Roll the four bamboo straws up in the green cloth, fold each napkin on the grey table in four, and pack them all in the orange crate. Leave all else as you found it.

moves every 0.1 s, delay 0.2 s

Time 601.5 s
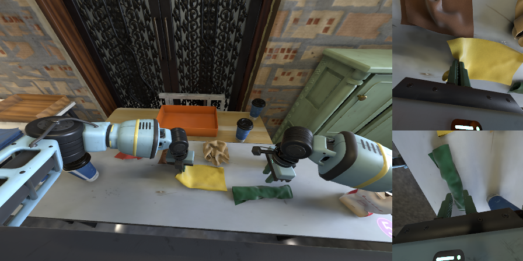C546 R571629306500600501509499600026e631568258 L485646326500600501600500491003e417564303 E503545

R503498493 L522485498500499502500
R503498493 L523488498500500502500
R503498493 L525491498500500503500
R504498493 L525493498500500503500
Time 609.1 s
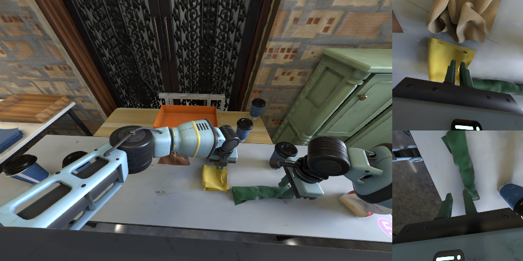C546 R578624292500600500509500600026e639562245 L527644329501600501600500491015e460571300 E503545

L457477498500500501507
L456478499e455483503
L459479499499500500500e458483501
L474487499
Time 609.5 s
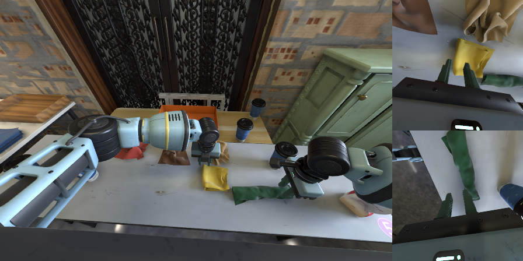C546 R578624292500600500509500600026e639562245 L511636328500600501600500491029e438565305 E503545

L491496499
hold
hold
hold
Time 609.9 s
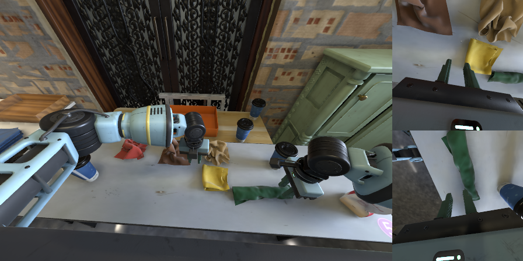C546 R578624292500600500509500600026e640562245 L500630328501600500600499491029e427560305 E503545

hold
R483502509500499500500 L488501503500507500500
R466505517 L478502505500515500500
R458506521500498499500 L472504507500518500500
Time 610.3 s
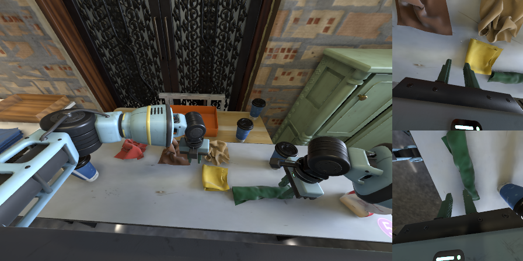C546 R577624292500600500509500600026e639562245 L499630328500600500599500490029e427560305 E503545

R459505521500498499500 L473503507500519500500
R460505520500498500500e470510538 L474502507500519500500
R460506520500498501500e468508535 L474502506500518501500
R459506520500498500500 L474503506500518501500
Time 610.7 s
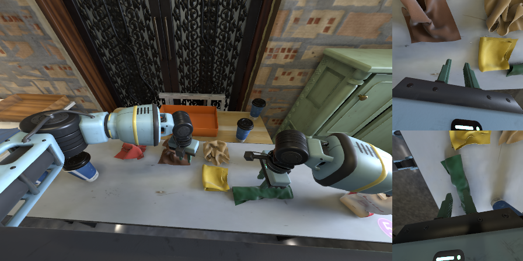C546 R560626301500600500506500600026e629569261 L488631331501600500593499463029e418560303 E503545

R459505520500497500500 L474502507500518500500
R460505520 L473503507500518500500
R460505520501498500500 L474503506500518500500
R460506520501498500500 L474503506500518500500e483495493
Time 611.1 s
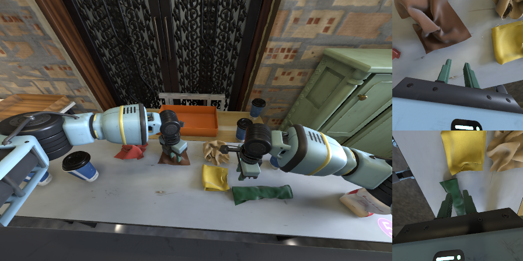C546 R544629309500600500503500600026e614573276 L478632333500600500582500442029e410560301 E503545

R460506520500498501500 L474502507500518500500
R460505520500498501500 L474502507500518500500
R460506520500498500500 L475504506500518500500
R462509521501498500500 L482507506500517500500
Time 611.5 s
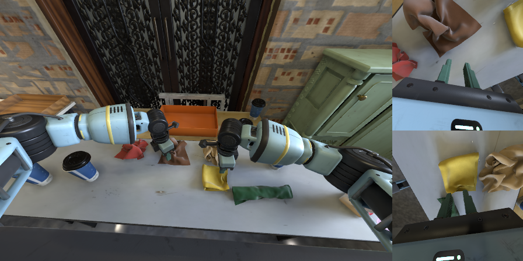C546 R525632319500600499499501600026e598576286 L465633337501600500560500420029e402558298 E503545

R465513521 L489510506500517500500
R467515520 L493513506500517501500
R467515520 L494513506500516501500
R467515520 L494513505500516500500
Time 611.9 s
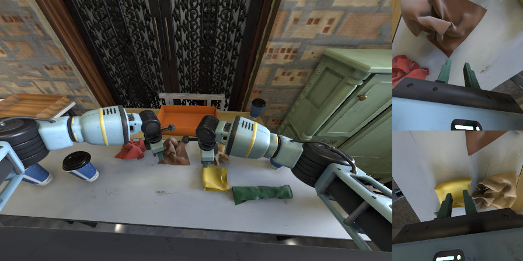C546 R511635327500600500497500600026e580577292 L458636339501600500540500408029e398559296 E503545

R467516521 L493513505500516500500
R467516521 L493513506501516500500
R469514519 L494512506501515500500
R481508512 L496507503500509500500
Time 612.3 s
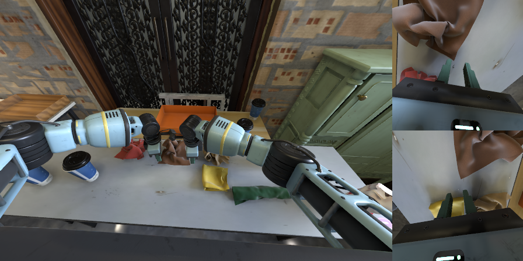C546 R494643337500600500497500600026e560578293 L455642342500600500514500401029e398562296 E503545

R494503505 L498502501
hold
hold
hold
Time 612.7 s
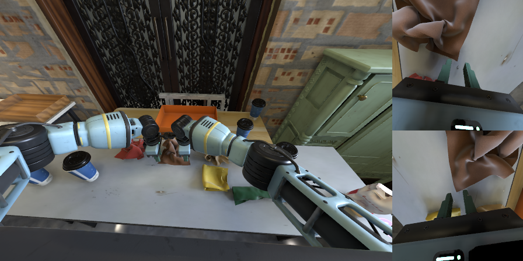C546 R488645341500600500497500600026e545578291 L454645343500600500503500400029e399564296 E503545

hold
R501511500 L499511501e503502501
R502522500 L497522501e505508501
R502528500 L496527501e505512500
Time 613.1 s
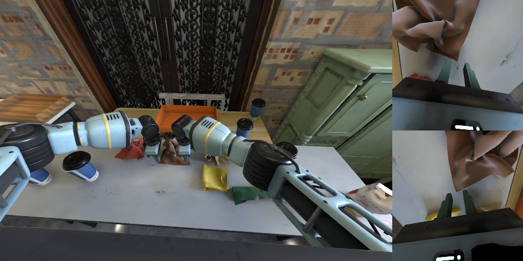C546 R488646342500600501497499600026e546578292 L453645344500600500503500400029e399564296 E503545

R501525501 L496524502
R501519501500501500500 L498518502
R501512501 L500511500
R500508500 L500508500
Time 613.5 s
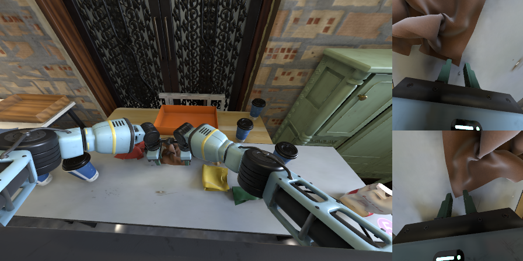C546 R488656341500600500497500600026e542581289 L452655344500600500503500400029e401568296 E503545

R500508500 L500507500
L500505500
hold
hold
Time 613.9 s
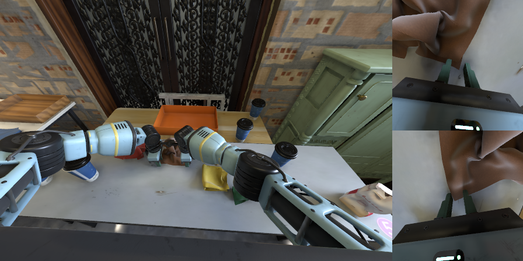C546 R488660342500600500498500600026e539583288 L452659345500600500503500400029e402570296 E503545

R500503499499500500497 L500504500499500500494
R500503499499500500492 L499504501499500500491
L499504502
R501503500500500500497 L499504502499500501494
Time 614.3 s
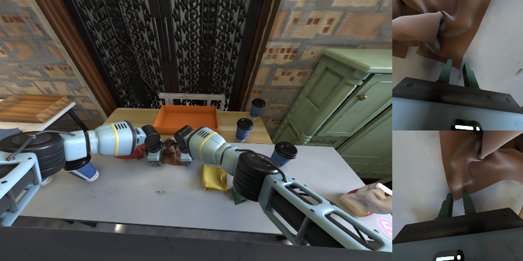C546 R488660342500600500498500600018e538583288 L452659345501600501503501400021e402570296 E503545

L499504502
R501503500499500500496 L499504502500501500497
L499504502
R500503500500500500497 L499504502499500501496
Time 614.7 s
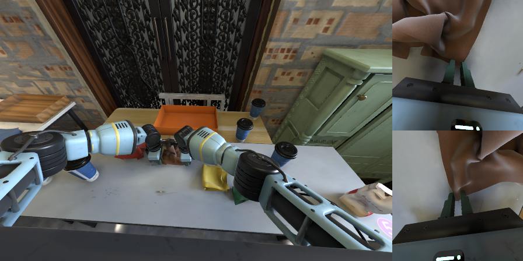C546 R488660342500600501497499600011e539583288 L452659346500600500503500400012e403570296 E503545

L499504502
R501503500499500500497 L499504502500500501497
L499504502500500500500
L499504502
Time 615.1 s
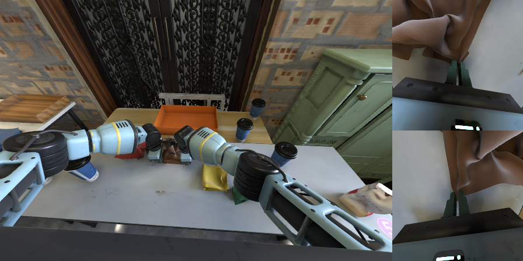C546 R488660342500600501497499600007e539583288 L452659347500600500503500400006e404571297 E503545

L499504502
L498504502
L498504502
hold
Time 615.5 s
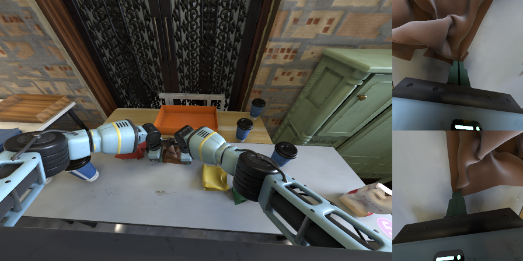C546 R488660342500600500497500600000e538583288 L452659348501600500503500400002e404571297 E503545

hold
hold
R501497500500501500513 L498502500
R500491501500501500526 L498499500
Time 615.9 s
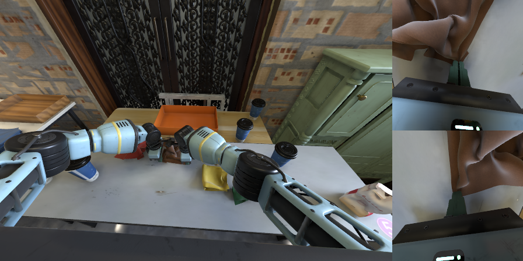C546 R488660342500600500497500600000e538583288 L452659348501600500502500400002e404571297 E503545

R500486502500500500500 L499497500
R500485501e506491506 L500495500
hold
R500497500 L500499500
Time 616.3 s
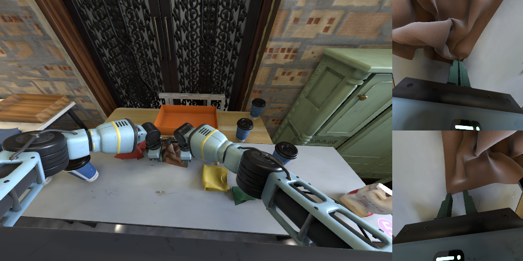C546 R488656342500600500498500600026e541582288 L452658348501600500503500400002e404570296 E503545

hold
hold
hold
R501501500 L501500500
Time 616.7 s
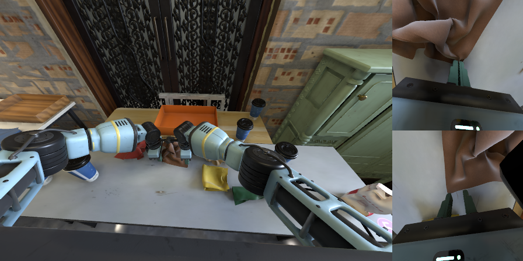C546 R489654342500600500498500600026e542580290 L452657348500600500503500400002e404570296 E503545

R502501500 L503500500 B500502500
R504501499 L505501500 B500504500
R506500499 L505501499 B500506500
R508500500 L507501499 B500508500
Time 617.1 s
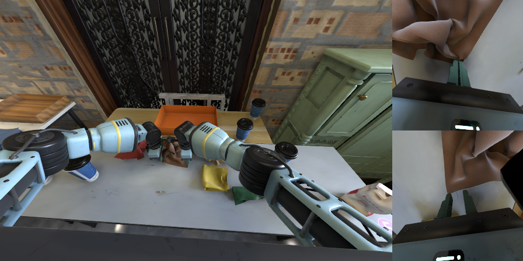C546 R489654342500600500498500600026e542580290 L453657348500600500503500400002e404570297 E503545

R509500500 L510500499 B500510500
R511501499 L511500499 B500511500
R512501499 L511501499 B500512500
R513500499 L513501499 B500513500
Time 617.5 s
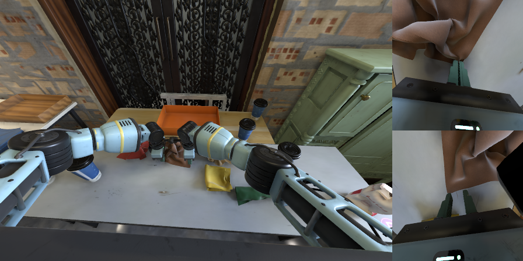C546 R492654342500600500498500600026e547581291 L456657348500600500503500400002e406570297 E503545

R514500499 L514500499 B500514500
R515501499 L514500500e511498505 B500515500
R515501499 L515500500 B500515500
R515500499 L516500499 B500516500
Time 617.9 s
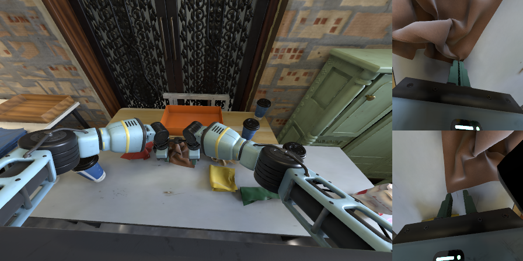C546 R499654342500600500498500600026e555582291 L462657347500600500503500400002e410571298 E503545

R516500499 L516501499 B500516500
R517501499 L516501499 B500517500
R517500499 L516500499 B500517500
R516500499 L516500499 B500516500
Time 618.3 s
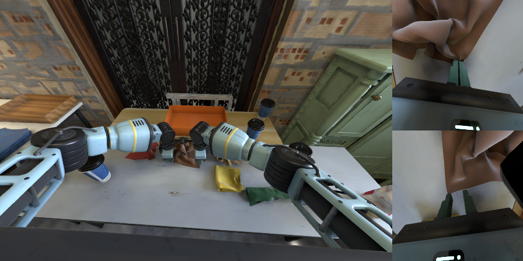C546 R505654341500600500498500600026e563583291 L469657347500600500503500400002e416571300 E503545

R515500499 L515500499 B500515500
R515501499 L515500499 B500514500
R514500500e513497500 L514500499 B500514500
R513500500 L513501499 B500513500
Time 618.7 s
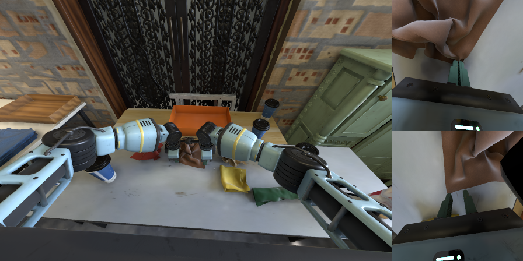C546 R512654341500600500498500600026e569583291 L475657346500600500503500400002e420572301 E503545

R511499500 L511500500 B500512500
R510501499 L511500500 B500510500
R509500499 L509500500 B500509500
R508500499 L507500499 B500507499
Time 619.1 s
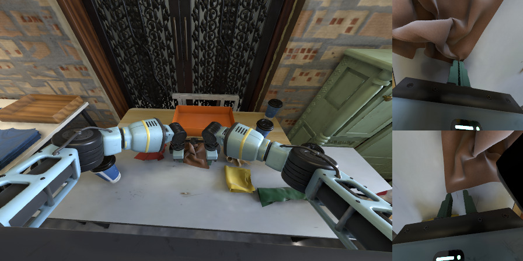C546 R517654340500600500498500600026e574582290 L481657346500600500502500400002e424573302 E503545

R505500500 L505500499 B500506499
R504501500 L504500500 B500504500
hold
R501500500 L501500500
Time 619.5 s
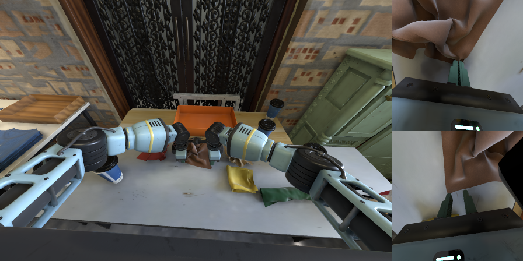C546 R520654340500600500498500600026e577582290 L484657346500600500503500400002e427573302 E503545

hold
hold
hold
R498506495
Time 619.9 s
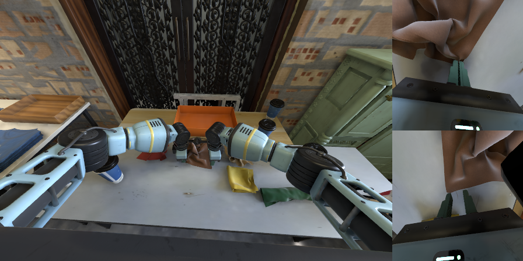C546 R521654340500600500498500600026e577583290 L484657346500600500503500400002e427573302 E503545

R497512490
R498513492
R499509498
R500507500
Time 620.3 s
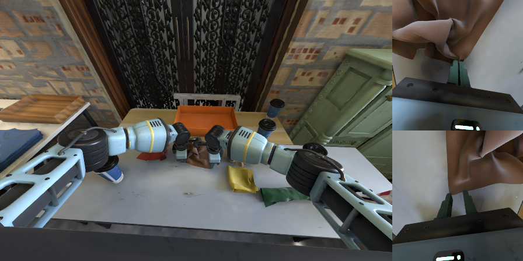C546 R520657338500600500498500600026e578584289 L484657346500600500503500400002e427573302 E503545

R500507500
R500504500
hold
hold
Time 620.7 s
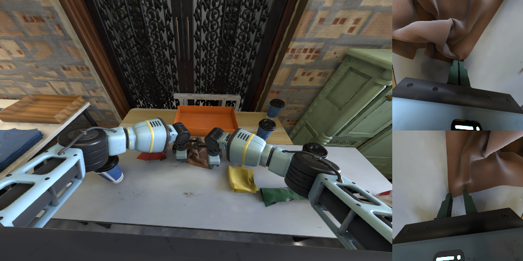C546 R520660338500600500498500600026e577586289 L484657346500600500503500400002e427573302 E503545

hold
R501503499500500499495
hold
hold
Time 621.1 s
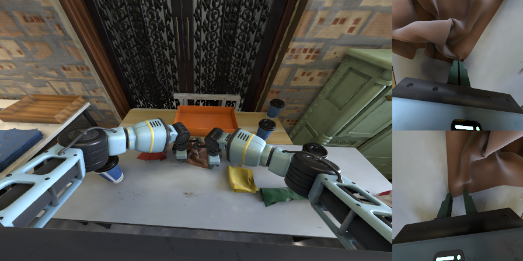C546 R520660338500600500498500600025e577586289 L484657346500600500503500400002e427573302 E503545

hold
R500503500499500500497
hold
hold
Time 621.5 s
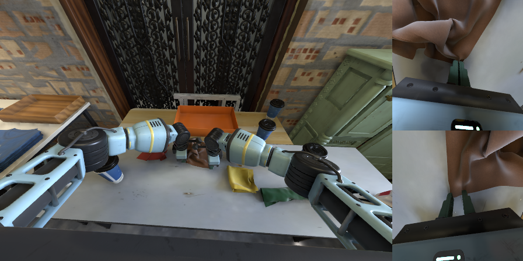C546 R520660338500600500498500600018e577586289 L484657346500600500503500400002e427573302 E503545

hold
R501503500500500500495
hold
hold
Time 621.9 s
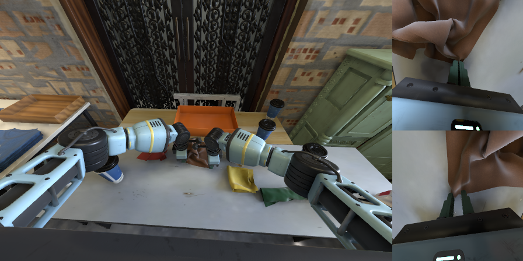C546 R520660338500600500498500600013e576586289 L484657346500600500503500400002e427573302 E503545

hold
R501503499500500500497
hold
hold
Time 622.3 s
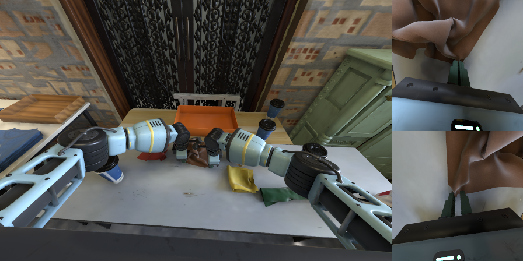C546 R520660338500600500498500600011e577586289 L484657346500600500503500400002e427573302 E503545

hold
R501503500499500499497
hold
R500503500500500500503
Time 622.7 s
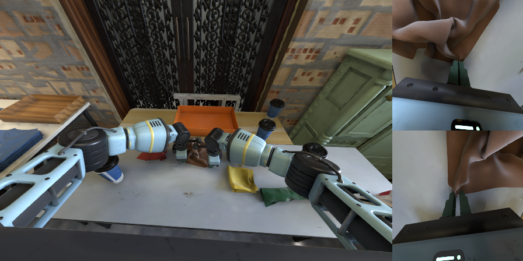C546 R520660338500600501498499600006e577586289 L484657346500600500503500400002e427573302 E503545

hold
R501503499500500500497
hold
hold
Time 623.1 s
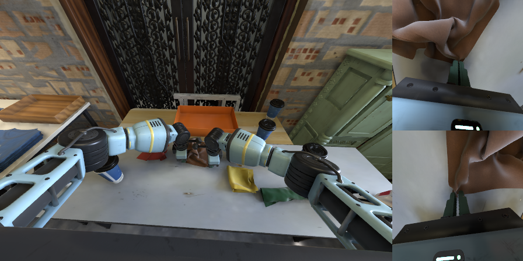C546 R520660338500600500498500600007e577586289 L484657346500600500503500400002e427573302 E503545

R501503500499500499505
hold
R501503500500500500495
hold
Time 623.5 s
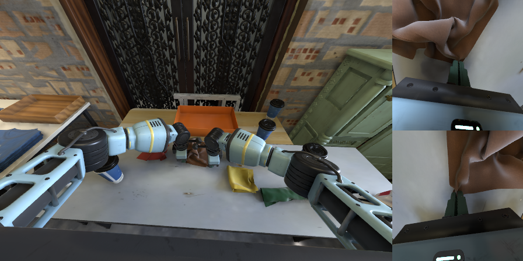C546 R520660338500600500498500600003e576586289 L484657346500600500503500400002e427573302 E503545

hold
hold
hold
hold
